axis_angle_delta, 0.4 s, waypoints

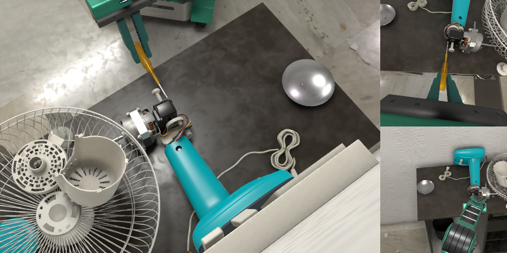R 943 174 55, 30 25 -92, 63 -77 0, 17. Camera 1404 372 901, -34 -6 -94, -17 98 0

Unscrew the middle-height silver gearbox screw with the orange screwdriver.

position: 0.1 0.0 0.1; gripper: 0.0
